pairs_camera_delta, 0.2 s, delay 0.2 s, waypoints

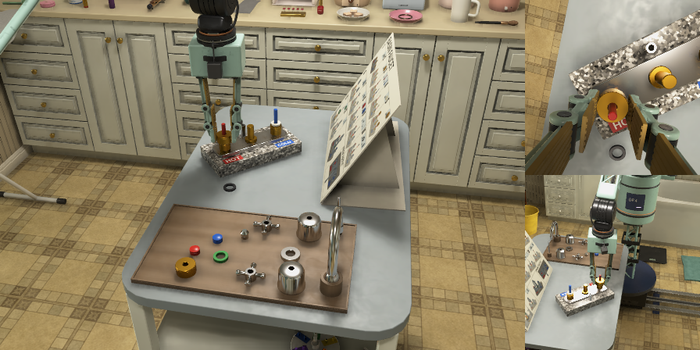R -97 -110 1359, 3 83 56, 100 3 -9, 38. Base. Camera 765, -3 -83 -56

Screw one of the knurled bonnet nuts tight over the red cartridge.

position x=+0 y=+0 z=+0 rotation rx=+0.9 ry=+32.2 rz=+22.0 grip=-37 | base forward=+0 left=+0 turn_left=+0.0
